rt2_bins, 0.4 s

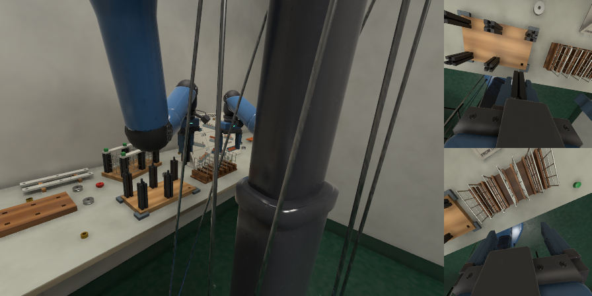R 406 -272 164, 0 0 -100, 0 -100 0, 94. L 386 -44 191, 0 0 -100, 26 -96 0, 28. Base. Camera -306 280 439, 77 -56 -30, -57 -82 7

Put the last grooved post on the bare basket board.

0 128 128 128 128 128 128 0 127 116 84 129 129 128 254 128 128 128
